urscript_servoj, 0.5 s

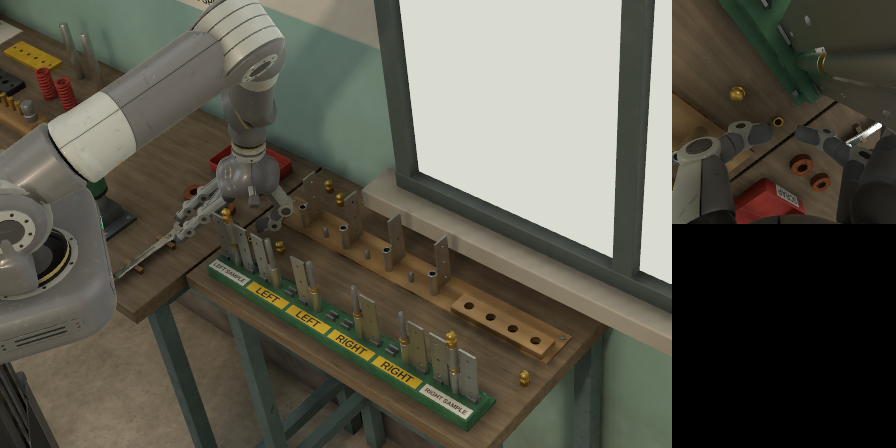R joints -5 68 43 105 -69 46 -102, 390 338 36, -20 3 -98, -97 15 20, 27, tips 0 -26 158, 30 124 157, 0 24 160, -30 124 157. Torso joints 945. Camera 301 -1243 1365, 12 75 -65, 95 -28 -14
servoj([-0.0922, 1.1953, 0.7506, 1.8379, -1.2040, 0.8107, -1.7888])
rq_move(210)
set_thumb([0.000, -0.026, 0.158])
set_index([0.030, 0.124, 0.157])
set_middle([0.000, 0.024, 0.160])
set_ring([-0.030, 0.124, 0.157])
set_torso([0.945])

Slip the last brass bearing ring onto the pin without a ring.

servoj([-0.1172, 1.2500, 0.7192, 1.8006, -1.2209, 0.7752, -1.7737])
rq_move(226)
set_thumb([0.000, -0.021, 0.158])
set_middle([0.000, 0.019, 0.160])
set_ring([-0.030, 0.124, 0.158])
